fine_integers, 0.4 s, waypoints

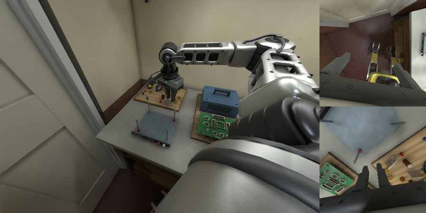R 376 -381 126, -1 -14 -99, 100 1 -1, 21. L 282 193 366, 0 0 -100, 0 -100 0, 110. Base. Head -42 42. Camera 101 -56 446, 55 -50 -67, -67 -74 0
37630,-38135,12634,21425,21661,-1643,2084,28178,19265,36615,31413,4,5,11000,0,0,0,-7408,7300

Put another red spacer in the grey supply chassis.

46027,-40898,9580,18460,27621,1925,2084,28224,19250,36608,31417,2,-1,11000,0,-1,0,-7399,7298
